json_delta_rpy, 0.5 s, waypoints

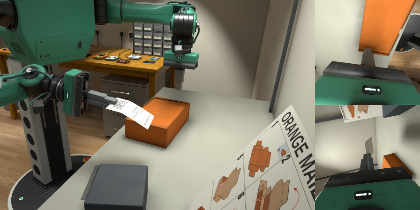R 591 -183 977, 89 42 -17, -16 -8 -98, 0. L 603 131 943, -1 0 -100, -97 -23 1, 0. Base. Camera 1009 -572 1213, -53 75 -39, 81 59 3

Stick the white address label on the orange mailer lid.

{"right": {"position": {"x": -31.6, "y": 136.2, "z": -7.2}, "rotation": {"roll": -0.5, "pitch": 1.4, "yaw": -9.0}}, "left": {"position": {"x": 0.2, "y": 1.0, "z": -0.4}, "rotation": {"roll": -0.1, "pitch": 0.0, "yaw": 0.1}}}
